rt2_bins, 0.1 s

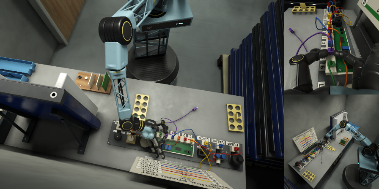R 866 -70 72, 34 78 -52, 92 -40 0, 13, tips 0 -21 157, 30 125 157, 0 15 159, -30 126 155. Base. Camera 993 -209 1140, -36 3 -93, 15 99 -3

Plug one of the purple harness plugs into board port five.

0 128 128 128 128 128 128 255 128 128 128 128 128 128 128 128 128 128 128 128 128 128 128
